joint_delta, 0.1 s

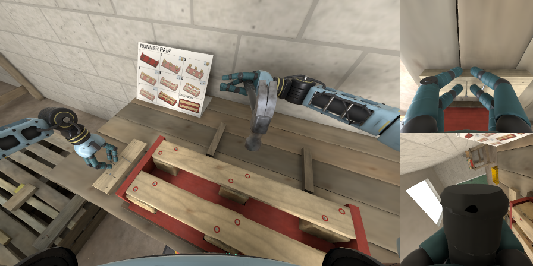R joints 88 56 -97 88 10 46 -85, 567 -92 259, 22 98 3, -31 10 -95, 0, tips 18 24 126, 19 34 141, -19 13 140, -19 -10 139. L joints 80 81 -94 104 -81 77 -2, 403 357 9, -10 -22 -97, 92 -39 0, 13, tips 19 14 131, 19 -15 131, -19 -14 131, -19 15 131. Torso joints 634. Base. Head 0 50. Camera 131 0 517, 63 0 -77, 0 -100 0

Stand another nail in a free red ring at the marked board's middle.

R512501490502496497529500t500532463i499440482m499490497r500500500 L473480503404621511393499t500500500i500501500m500501500r500499500 B500500500 E500500
